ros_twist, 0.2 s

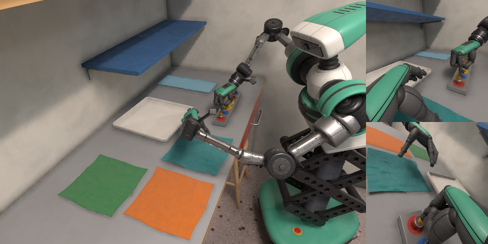R 482 -131 78, 14 19 -97, 87 44 21, 0, tips 21 44 80, 18 45 123, 6 44 74, -10 40 66, -22 39 59. L 581 34 115, -40 -54 -74, -45 82 -35, 96, tips 15 12 123, 21 -106 124, 4 -106 125, -12 -107 122, -28 -104 102. Base. Camera 582 979 760, 7 -82 -56, -100 -5 -5

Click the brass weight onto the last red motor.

right_twist: {linear: {x: 0.009, y: -0.014, z: -0.007}, angular: {x: 0.00, y: 0.00, z: 0.00}}
right_gripper: {position: 0.000}
right_thumb: {thumb_x: 0.000, thumb_y: 0.000, thumb_z: 0.000}
right_index: {index_x: 0.000, index_y: 0.000, index_z: 0.000}
right_middle: {middle_x: 0.000, middle_y: 0.000, middle_z: 0.000}
right_ring: {ring_x: 0.000, ring_y: 0.000, ring_z: 0.000}
right_little: {little_x: 0.000, little_y: 0.000, little_z: 0.000}
left_twist: {linear: {x: 0.000, y: 0.000, z: 0.000}, angular: {x: 0.00, y: 0.00, z: 0.00}}
left_gripper: {position: 0.096}
left_thumb: {thumb_x: 0.000, thumb_y: 0.000, thumb_z: 0.000}
left_index: {index_x: 0.000, index_y: 0.000, index_z: 0.000}
left_middle: {middle_x: 0.000, middle_y: 0.000, middle_z: 0.000}
left_ring: {ring_x: 0.000, ring_y: 0.000, ring_z: 0.000}
left_little: {little_x: 0.000, little_y: 0.000, little_z: 0.000}
cmd_vel: {linear: {x: 0.000, y: 0.000}, angular: {z: 0.00}}
